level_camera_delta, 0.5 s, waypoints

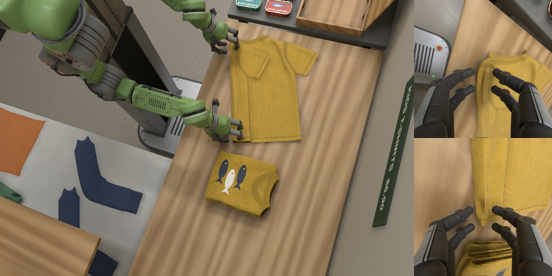R -114 1219 395, 37 93 0, 93 -37 0, 33, tips 19 -25 147, 18 24 147, -18 24 147, -18 -25 147. L -117 1217 759, 38 93 1, 93 -38 1, 32, tips 18 24 147, 18 -24 147, -18 -24 146, -18 24 147. Base. Camera 2052, -16 94 30, 99 17 0

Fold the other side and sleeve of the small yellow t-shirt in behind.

R499457500500500512501t500500500i500501500m500500500r500499500 L500457499500500512502t500501500i500499500m500499500r500501500 B500500500
